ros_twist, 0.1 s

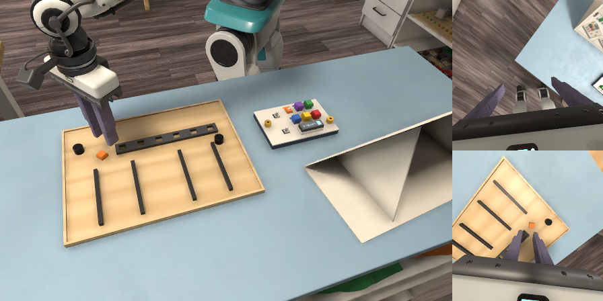R -55 -722 70, 0 1 -100, -98 18 0, 28. L 441 0 234, 0 0 -100, 0 -100 0, 128. Base. Camera 342 -1037 552, -25 60 -76, 91 41 3

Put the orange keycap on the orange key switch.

right_twist: {linear: {x: -0.036, y: -0.031, z: -0.043}, angular: {x: 0.01, y: -0.03, z: 0.07}}
right_gripper: {position: 0.028}
left_twist: {linear: {x: 0.000, y: 0.000, z: 0.000}, angular: {x: 0.00, y: 0.00, z: 0.00}}
left_gripper: {position: 0.128}
cmd_vel: {linear: {x: 0.000, y: 0.000}, angular: {z: 0.00}}
